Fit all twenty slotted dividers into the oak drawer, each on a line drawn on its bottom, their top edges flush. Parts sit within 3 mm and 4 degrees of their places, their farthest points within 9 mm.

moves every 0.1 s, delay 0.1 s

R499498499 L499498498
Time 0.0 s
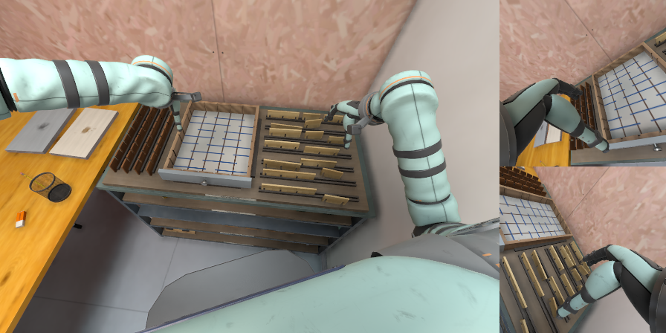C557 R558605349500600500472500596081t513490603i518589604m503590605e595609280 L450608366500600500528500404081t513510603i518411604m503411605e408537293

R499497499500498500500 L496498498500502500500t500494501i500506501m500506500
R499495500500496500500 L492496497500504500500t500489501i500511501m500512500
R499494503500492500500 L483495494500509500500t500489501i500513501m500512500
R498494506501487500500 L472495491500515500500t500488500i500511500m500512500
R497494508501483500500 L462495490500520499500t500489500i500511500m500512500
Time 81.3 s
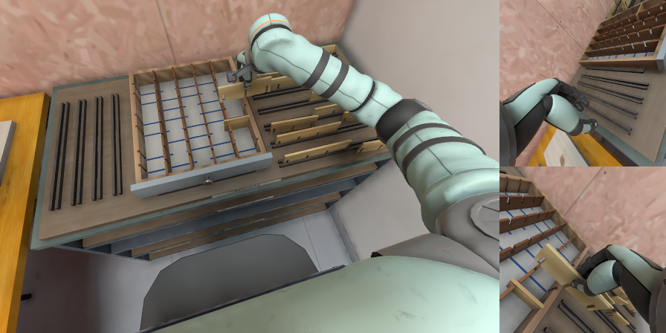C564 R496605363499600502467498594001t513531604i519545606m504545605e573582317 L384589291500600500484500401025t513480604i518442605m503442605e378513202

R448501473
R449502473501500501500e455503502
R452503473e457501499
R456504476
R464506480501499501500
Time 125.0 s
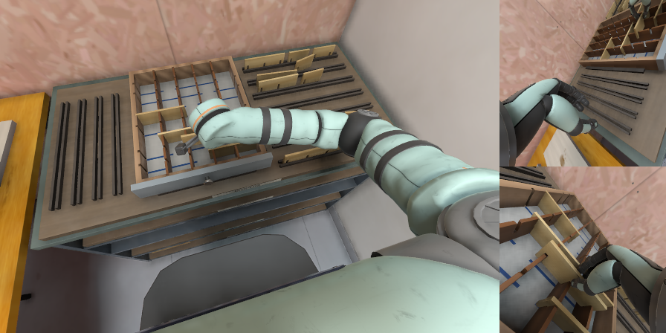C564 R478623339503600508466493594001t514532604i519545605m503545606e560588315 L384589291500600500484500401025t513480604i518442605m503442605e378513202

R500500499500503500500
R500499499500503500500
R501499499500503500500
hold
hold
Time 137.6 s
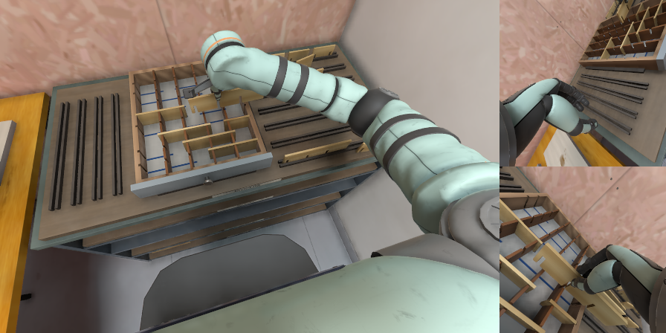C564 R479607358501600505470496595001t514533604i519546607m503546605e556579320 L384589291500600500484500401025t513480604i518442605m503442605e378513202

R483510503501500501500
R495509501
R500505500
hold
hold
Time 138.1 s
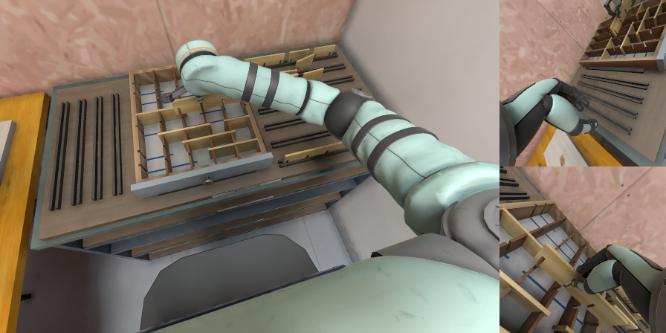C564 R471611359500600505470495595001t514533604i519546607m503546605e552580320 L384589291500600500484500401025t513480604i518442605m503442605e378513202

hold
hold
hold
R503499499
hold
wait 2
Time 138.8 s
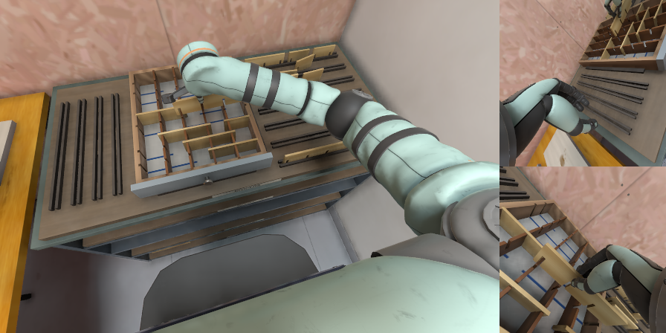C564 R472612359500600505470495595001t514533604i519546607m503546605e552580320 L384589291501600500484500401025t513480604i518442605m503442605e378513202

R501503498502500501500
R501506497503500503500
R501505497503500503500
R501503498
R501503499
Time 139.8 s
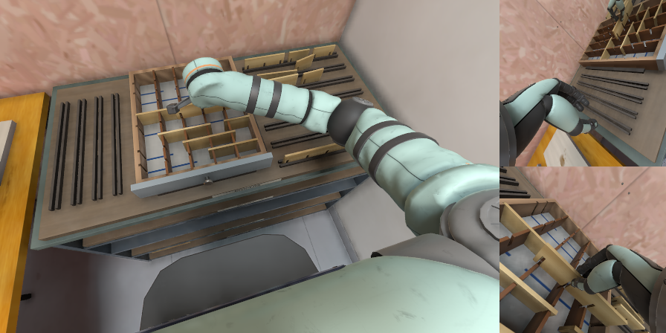C564 R472616358497600509470491595001t514533604i519546607m503546605e554583318 L384589291501600500484500401025t513480604i518442605m503442605e378513202

hold
R501501499501500501500
R502504499502500501500
R502507499
R501509499
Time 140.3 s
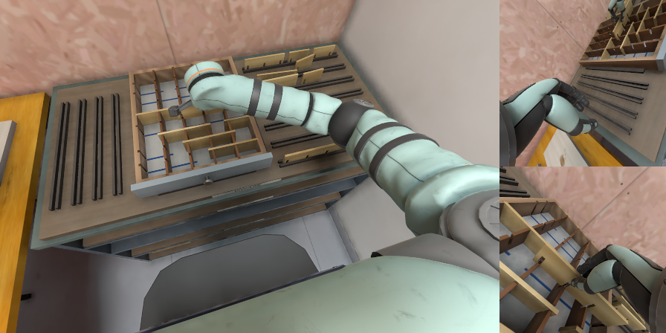C564 R472618359496599511470489595001t514533604i519546607m503546605e555584318 L384589291500600500484500401025t513480604i518442605m503442605e378513202

R501510499
R501509500500499500500
R501506500500498500500
R501503499
R502502499500502500500
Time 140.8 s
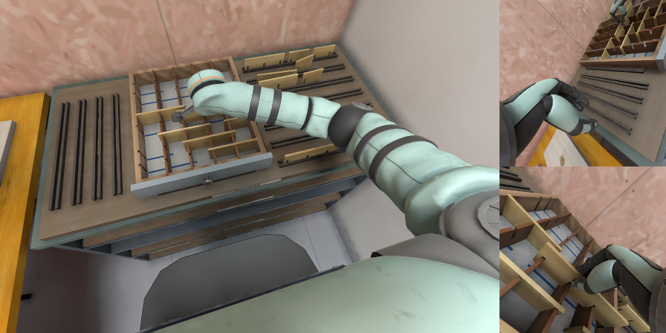C564 R472622359496599511469488594001t514533604i519546607m503546605e555585317 L384589291501600500484500401025t513480604i518442605m503442605e378513202

R502502499500505500500
R501501499500503500500e497498501
R502500500500499500500e501496502
R502499500500498500500
hold
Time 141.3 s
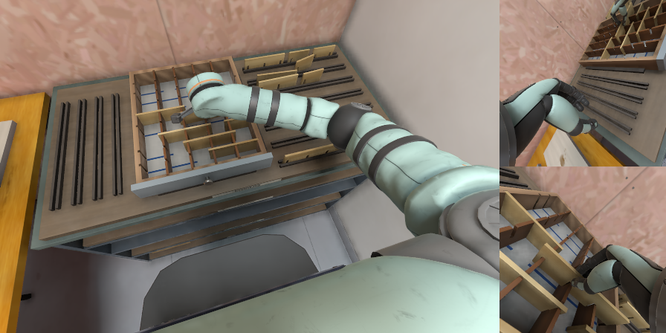C564 R472623359496599511471488595001t514533604i520546607m503547605e555585317 L384589291501600500484500401025t513480604i518442605m503442605e378513202

hold
hold
R502498500500498501500
R502497500500497503500
R502498500500497502500
hold
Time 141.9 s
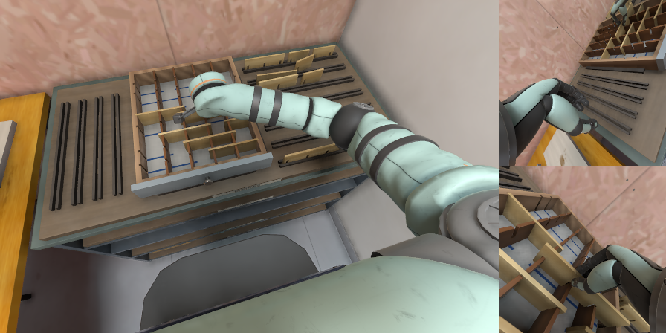C564 R472623359494599511469488594001t514533604i520546607m503546605e556585317 L384589291501600500484500401025t513480604i518442605m503442605e378513202

hold
hold
R502500499
R502500499500502500500
R502500500500503500500
hold
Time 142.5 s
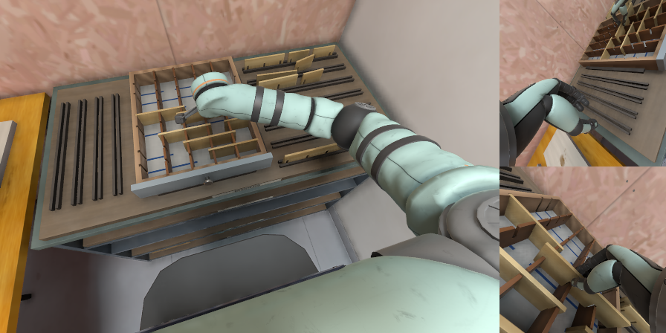C564 R472623359494599511469488594001t514533604i520546607m503546605e556585317 L384589291501600500484500401025t513480604i518442605m503442605e378513202

hold
Rt501514495i498491497m500495498
Rt500505498i499497499m500498499
Rt500499500i500501500m500501500
Rt500499500i500501500m500501500
R501499499t500498500i500502500m500502500
R501498499t500498500i500502500m500502500
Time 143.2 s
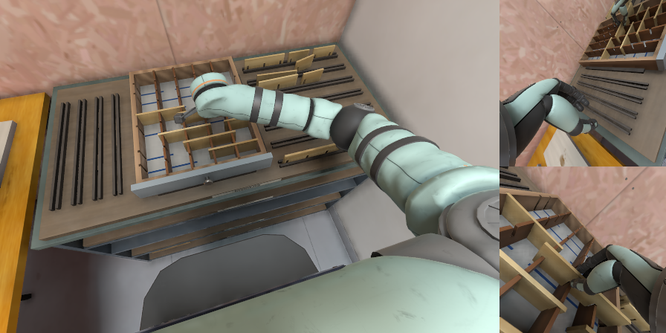C564 R472623359494599511470488595005t514531605i519548607m503548606e556585317 L384589291501600500484500401025t513480604i518442605m503442605e378513202

Rt500495500i500506500m500505500
Rt499494500i499507499m500505500
Rt499496500i499505499
Ri499502499
Rt499499500
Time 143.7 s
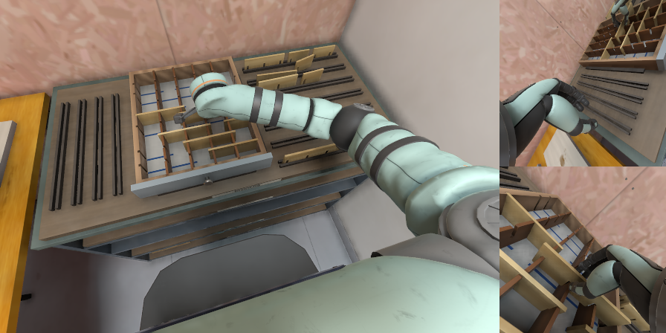C564 R472623359494599511470488595017t514525605i518555606m503554606e556585317 L384589291501600500484500401025t513480604i518442605m503442605e378513202

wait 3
R501497499
R501491499
R502485500
R504485499499501500500
R507488499497501499500
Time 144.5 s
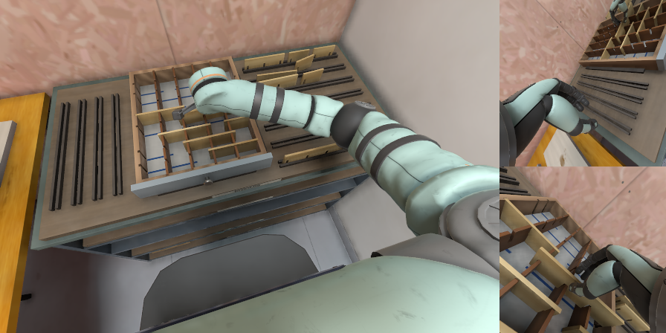C564 R473618359494599510470488595017t513525605i518554606m503554606e556584318 L384589291501600500484500401025t513480604i518442605m503442605e378513202

R511492500495501498500
R514496500494501497500
R517498499492501497500
R519499499491501497500
R514501500494500497500
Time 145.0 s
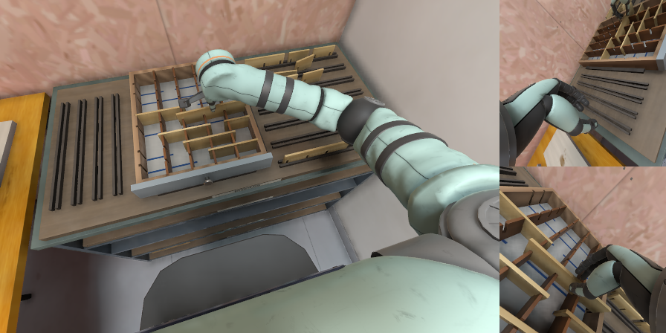C564 R481617358499600497472502596017t513525605i518554606m503554606e560582319 L384589291501600500484500401025t513480604i518442605m503442605e378513202

R507503500
R503502500
R501501500500501500500
hold
R501500500m501501500
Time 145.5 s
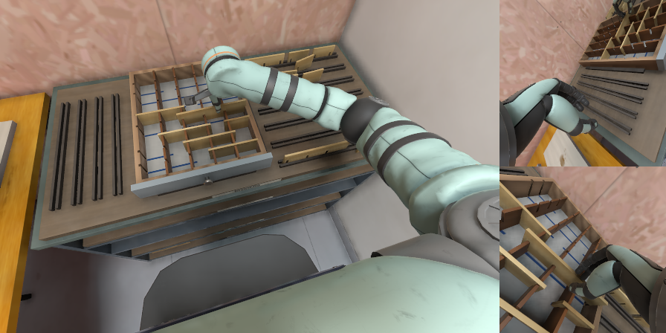C564 R482618359501600495472505596017t513525605i518554606m503553605e560582319 L384589291501600500484500401025t513480604i518442605m503442605e378513202

hold
R500500498
R501500498m500502501
hold
R503499500m500502501
hold
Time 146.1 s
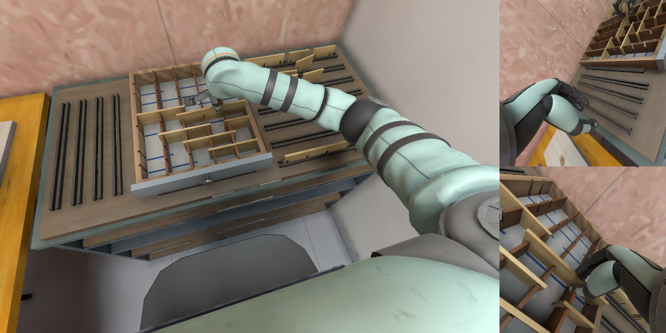C564 R482619359501600496472504596017t513525605i518554606m504553605e561583319 L384589291501600500484500401025t513480604i518442605m503442605e378513202

hold
R500499499
R500499499
Rm499502501
Rm499500500
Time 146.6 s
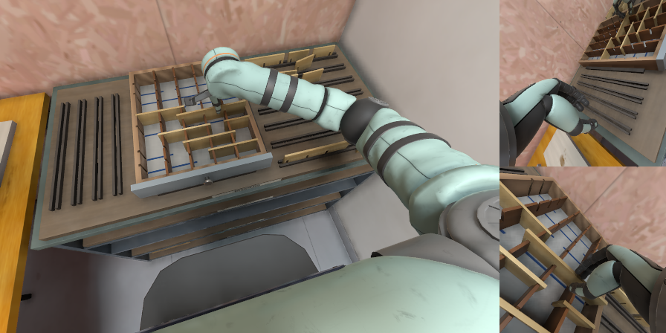C564 R482619358501600495472505596018t513525605i518554606m504555606e560583318 L384589291501600500484500401025t513480604i518442605m503442605e378513202

hold
hold
R499498499
R495498497
R486498494m501499500e487496503
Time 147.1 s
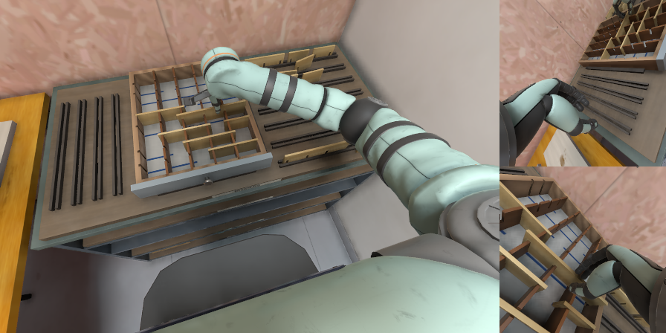C564 R481619358501600495472505596018t513525605i518554606m503555606e560583318 L384589291500600500484500401025t513480604i518442605m503442605e378513202

R479498492e480496502
R485499494
R494503497
R500505499
R501507499
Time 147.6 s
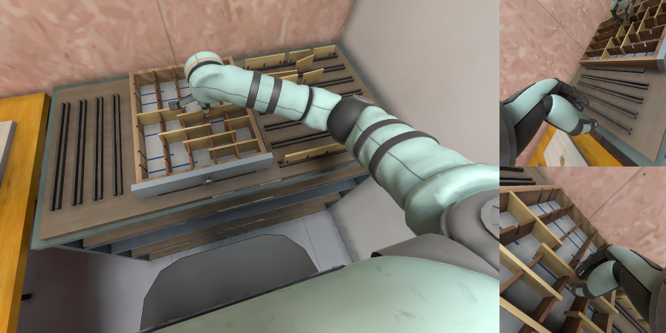C564 R474620356501600496472504596017t513525605i518554606m504554605e554582319 L384589291501600500484500401025t513480604i518442605m503442605e378513202

R501509499
R501508499
R501507499
R501505499
R502506499
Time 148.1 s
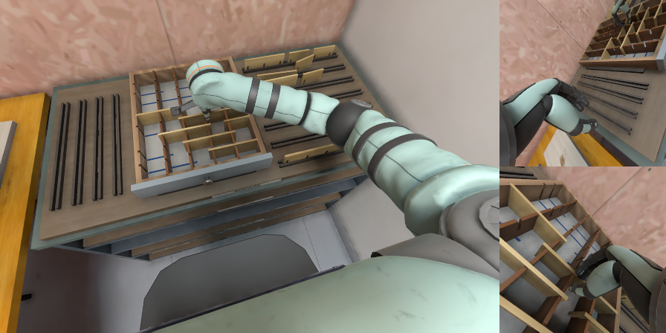C563 R474623356501600496472504596017t513525605i518554605m504553605e553584318 L384589291500600500484500401025t513480604i518442605m503442605e378513202

R501507499m499502500
hold
Ri500501501
Ri500502501
Rm500502501
hold
Ri500503501e496515490
Re491528480
